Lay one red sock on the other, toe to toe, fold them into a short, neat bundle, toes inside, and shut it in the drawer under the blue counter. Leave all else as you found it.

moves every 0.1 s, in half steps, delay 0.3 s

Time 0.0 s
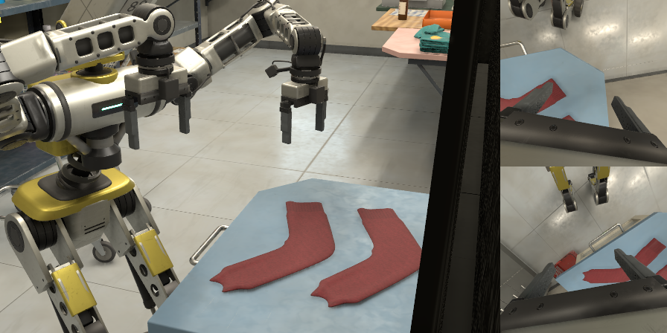C522 R456599530500600500569500572110e397558490 L529620592500600500569500573110e510562662

hold
R500496500 L500496500
R500484500e500484500 L500484500e500484500
R500468500e500468500 L500468500e500468500
R500456500e500458500 L500456500e500458500
R500450500e501456502 L500448500e497454499
R500452500e501456502 L500452500e499456498
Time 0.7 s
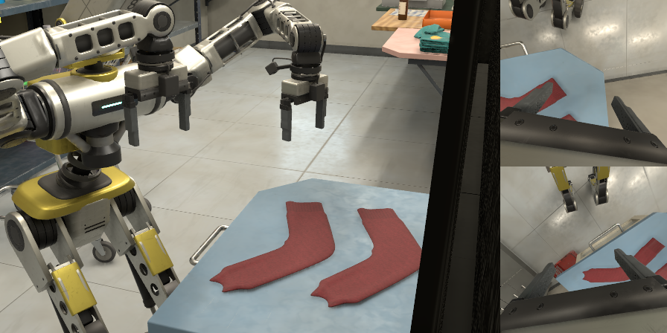C522 R456597530500600500569500572110e397556490 L529617592500600500569500573110e510561662

R500456500e500458500 L500458500e500458500
R500458500e500458500 L500460500e500458500
R500460500e500458500 L500458500e500458500
R500460500e500458500 L500460500e500460500
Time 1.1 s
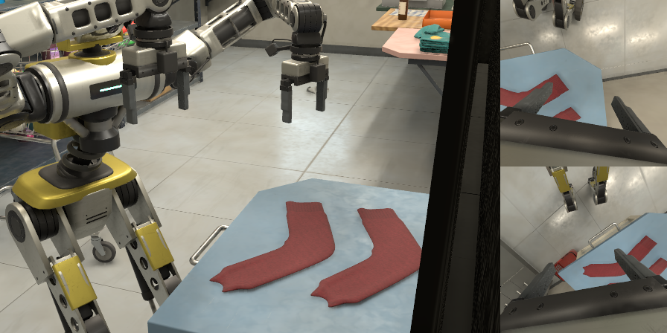C522 R455586530500600500569500572110e397547490 L529606592500600500569500573110e509552662

R500462500e500460500 L500462500e500460500
R500464500e500462500 L500464500e500462500
R500470500e501464497 L500470500e503464501
R500482500e501476497 L500484500e503476501
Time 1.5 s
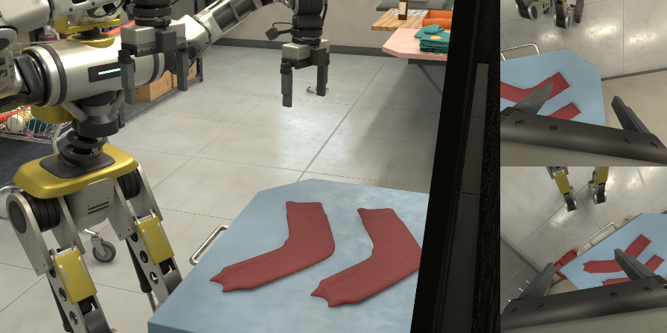C522 R456576530500600500569500572110e397535490 L529596592500600500569500573110e509540662

Re499490498
L500500500
hold
hold
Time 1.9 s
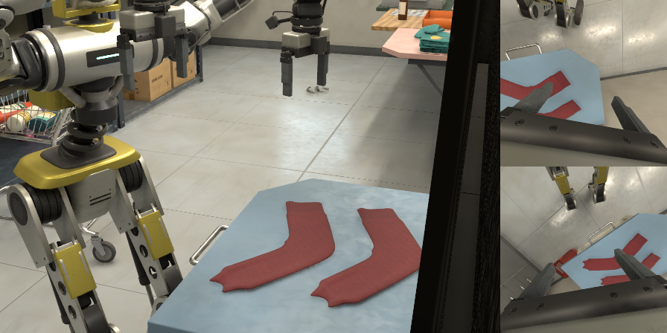C522 R455572530500600500569500572110e397530490 L529592592500600500569500572110e510535662

hold
B500500506
R500500500 B501500521
L501500502 B503500539
B504500551
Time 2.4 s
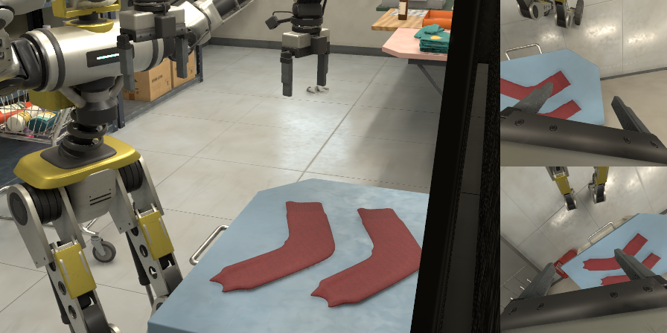C522 R456572530500600500569500572110e397530490 L529592592500600500569500573110e510535662

R503500501 L501500502 B504500554
B503500547
B502500532
hold
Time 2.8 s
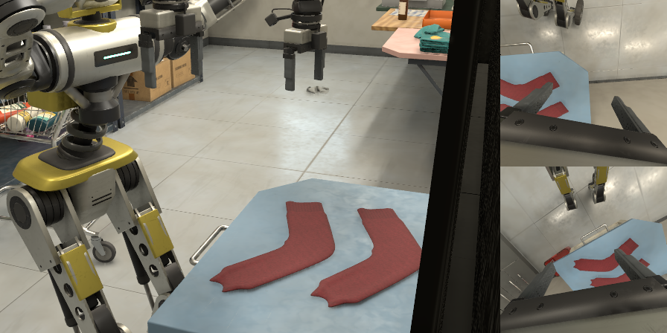C522 R465572536500600500560500580110e409530489 L529592607500600500559500581110e503535672

R499500498
L499500498
hold
R500500500
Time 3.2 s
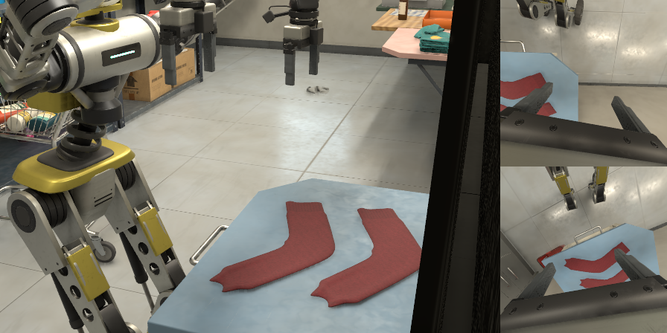C522 R470572540500600500553500585110e420530489 L529592616500600500553500585110e496535681

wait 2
R502502499 L500502500499500498497
R506506494 L501512502490500494500
R512514489499502498493 L503526501480500489492
R521524481497504495500 L504542502468500481500
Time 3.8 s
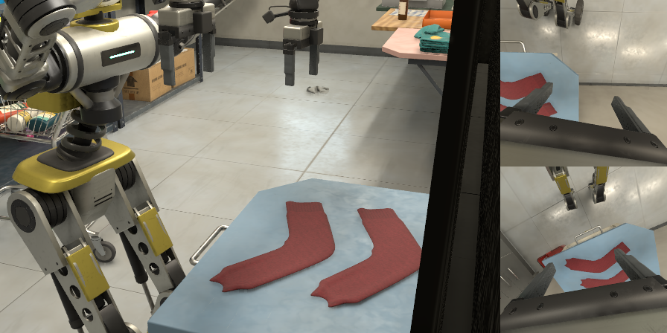C522 R470572540500600500553500585110e420530489 L529592616500600500553500585110e496535681

R528532472497504495490 L504552502459500477490
R530536469499504494500 L502554499459502477500
R532536468498504492500 L501550495465504479500
R531538466496506493500 L502548492468506481500
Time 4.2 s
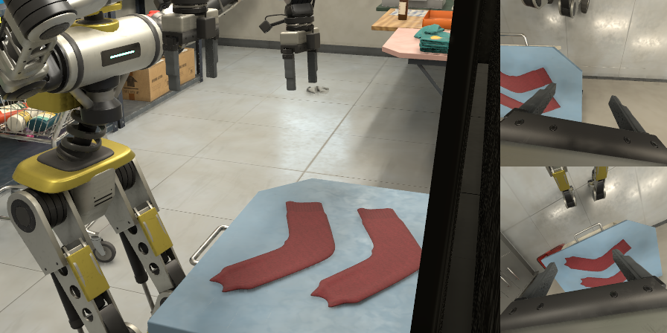C522 R473576537502600499555500584095e421533488 L529599616511598482554510584089e492555694

R538544462496506493492 L503550498471504482492e439646503
R552558450495508491500 L504554500474500483500
R561570437495508487490e507532489 L507554496482498485493
R565576433495510487500e510534490 L511546487493494492500
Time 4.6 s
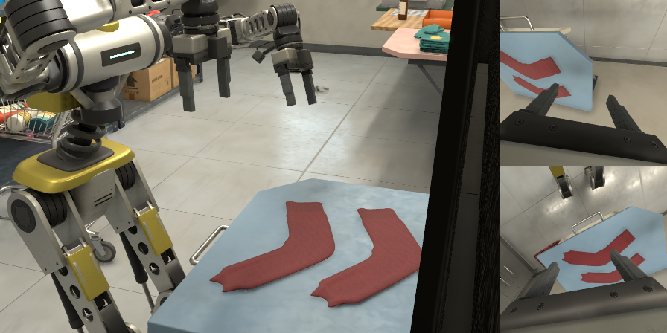C522 R479583530506600497557499582095e421537486 L530609615523588458558522578089e486584699

R566576434493510488491e515536494 L515540478501490502493
R565572437493508488500 L523536464506486506500
R559566443493508488492 L526532457508484509493
R545552453494506490500 L527524463508484509500e564474470
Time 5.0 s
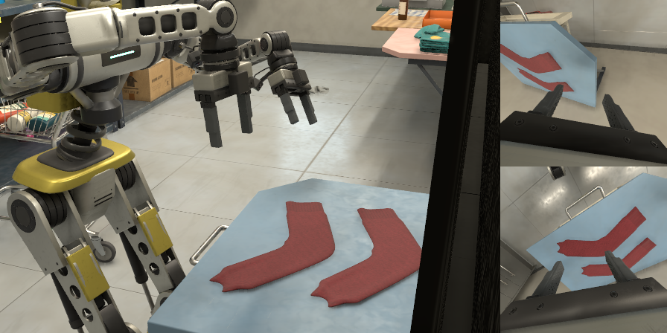C522 R492597518514599493562497578077e423544483 L531620614533579448560526576074e474602698

R535540464496504493500 L525520467508484507500e547530450
R531534470496504493500 L523518464507486508500e538560437
R534540467496506493494 L530522453508482509493e543564418
R540546461496506493500 L541530435512476514500
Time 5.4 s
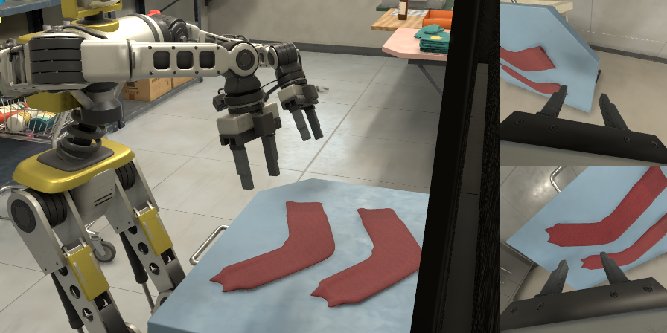C522 R504612505521597488567495575060e427552483 L537627606533583455549525583060e487594695

R544548456495506491494 L548530419514474517493
R544550456493506492500 L552528415514474520500
R542550457493506492494 L552528415514472520494
R542548457495504491500 L552526417511472519500
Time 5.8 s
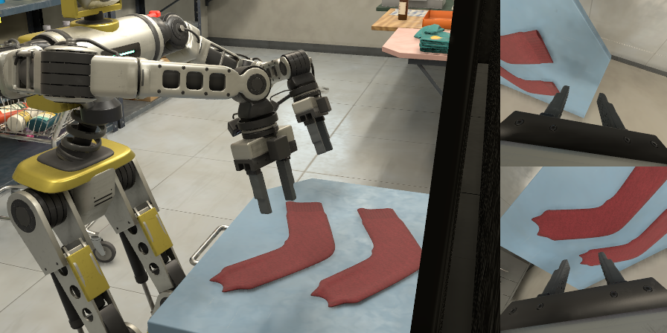C522 R512621498524596484569494572054e431557484 L544632595532588466535522591053e497608676

R542548457495504491495 L547522422511476519496
R540546461493506492500 L544520428510478517500
R536540466494506494496 L539518436507480517497
R530534469497504495500 L534516446504482514500
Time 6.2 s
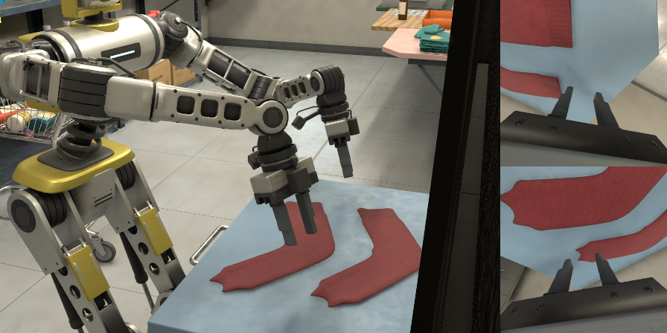C522 R522632488529593479572493569042e436565487 L555639577523595481512516598040e508610645

R524526477497502495500 L527512459503488510500
R517518486498502497500 L519510473501492506500
R508510491 L511506487500494504500
R503502498499500498500
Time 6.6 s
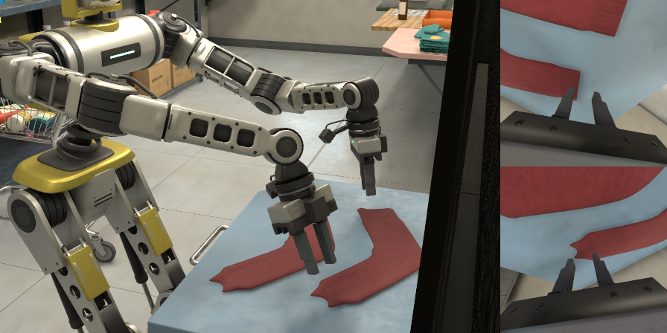C522 R529641480532591475574493567033e442573493 L564642562513599491496510599033e511602621

R500500500
hold
hold
R503510498 L501510497499500498500
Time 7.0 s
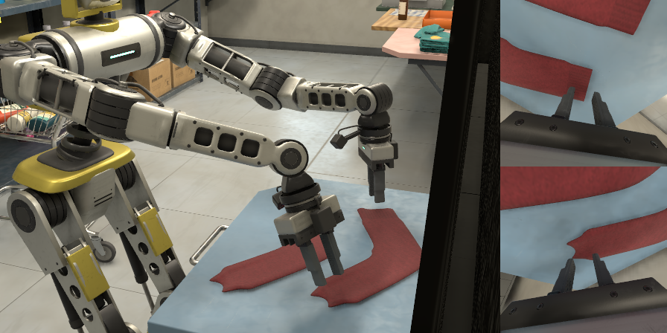C522 R532644478533590474574492566033e444575495 L566643558509599493491508599033e511597614

R505528493497500499500 L501526495
R505538493496500498500 L501530495501500497500
R506532494 L499520498
R503524498 L497510499499500498500
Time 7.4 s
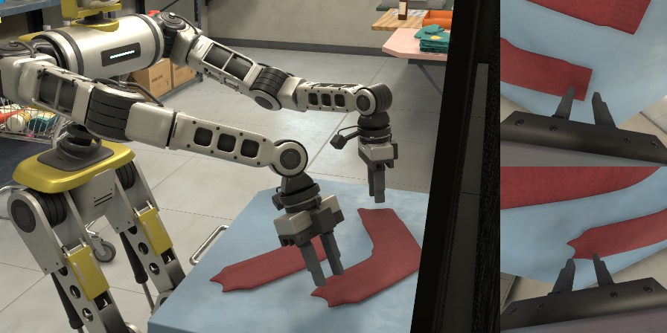C522 R532645478534590473574492566033e444577496 L567645558510599492491509599033e511598613

R502516499 L500508500
R501514497
L502506499
R500512500501500502496 L502506499500500500496
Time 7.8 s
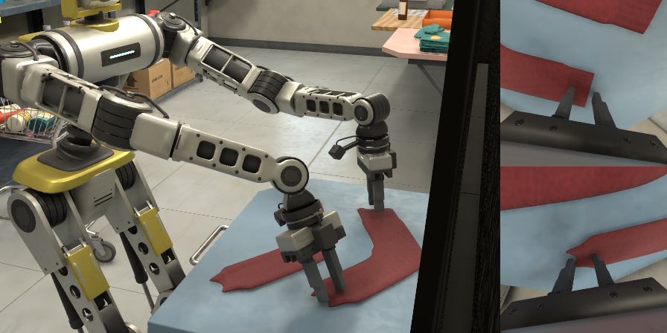C522 R533651476535589472574492566033e445580498 L566649558511599492492509599033e510599613

R500512500502500499500 L501508497
R505510504504498495490 L501506495496500500491
R507510508506496494500 L502504492493502500500
R509508511508494493490 L502502492491502501490
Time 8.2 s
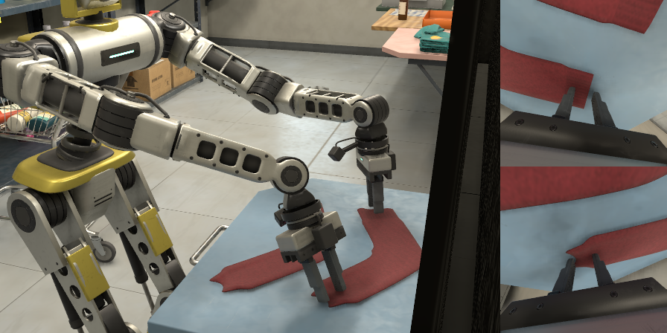C522 R533651476534590471575493566030e446580499 L566650558512599492492509599029e510600613

R512508514508494491500 L502502492490500499500
R511508512507494492494 L503502489490500499495
R511508512507494492494 L503504489491502501495
R504506507506496494495 L502506492493502500500
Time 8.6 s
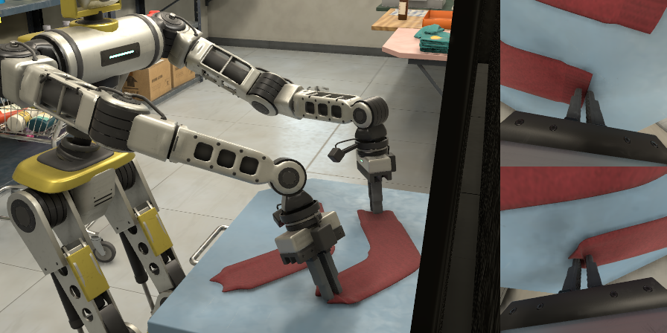C522 R533651477537589474573489567011e444580497 L566650556512598487492514599010e510601614

R503506505 L501506495
R503506505 L501504495
R503502505 L500502496498500501500
R499488503505496497500 L496486498496500500500
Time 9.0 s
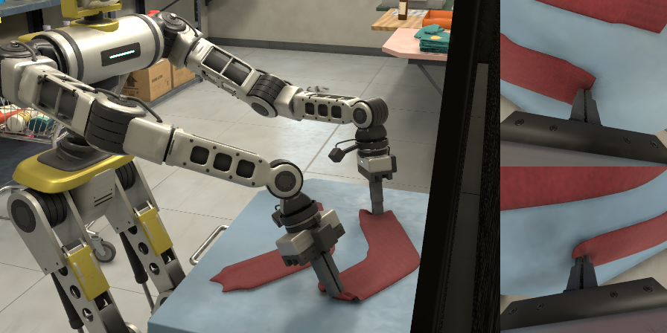C522 R535651478543588479570482569002e443581495 L567651554512597480493520598002e509602616

R493464500508494493500 L495462499490500499500
R487446494508494491500 L490446494486502499500
R483442494508494491500 L487442494486502499500
R474442492515496494500 L483442494487502498500
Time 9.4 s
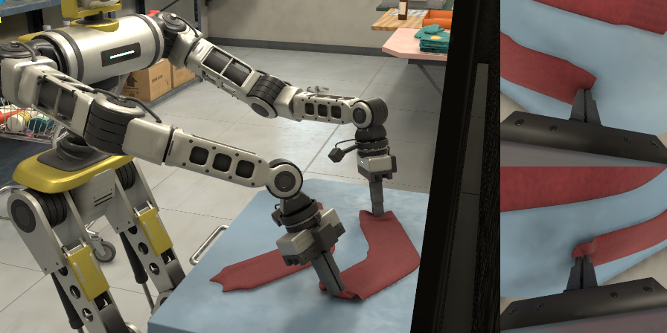C522 R535650479544588481569480570002e442580494 L567650554512597478493522597002e509603616

R463440491524498502500 L473442493487506498500
R453442490528500509500 L467446491486508496500
R451448491532502512500 L469454490488508495500
R457458493529504511500 L473466490492506498500
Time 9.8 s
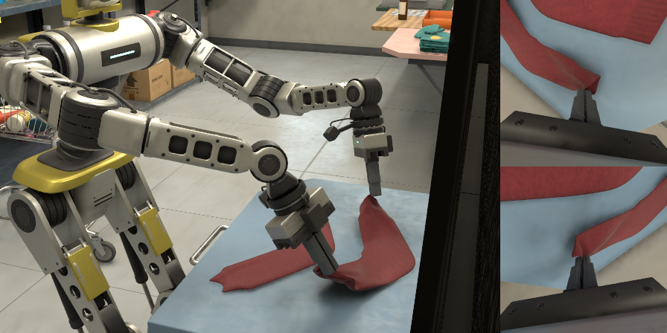C522 R531638478550586490565471570002e433574485 L564637552513594468495532594002e510604622

R466470494524504509500 L478476490495506499500
R479484496516502507500 L484486493496504498500
R490494499 L494496497497502499500
hold
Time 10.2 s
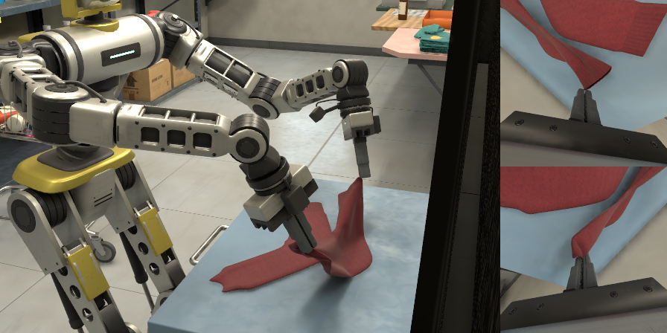C522 R521626476544589508568461562002e426571479 L557627550514590460501540591002e510606625

hold
L500500500
hold
hold
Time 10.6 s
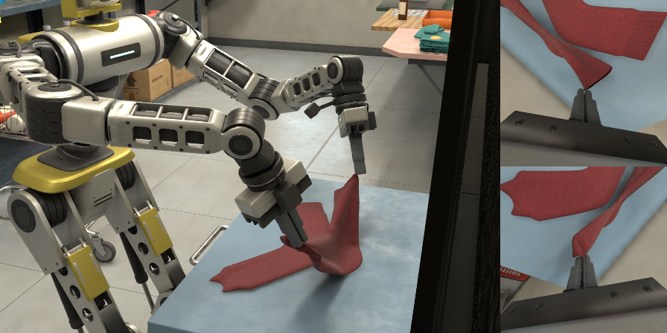C522 R518624475541590514570459558002e424570479 L555625549514589458503542591002e509607626

R498494501502500499500 L502490511
R494488501 L505480525
R489482504 L505472536
R485482506502500499500 L501472541503498501500
R487498505503500501500 L494490534
R489518504504500502500 L489514518499500503500
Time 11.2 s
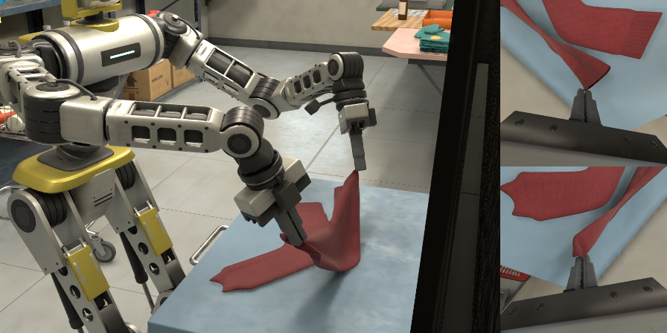C522 R518623475542590514570458558002e423570478 L556623552514589458503542591002e510607627

R488538507504500502500 L486534512499500505500
R486548508504500502500 L484542512501500506500
R475546512505500501500 L474540515501500506500
R463542519508500502500 L464534518499500505500
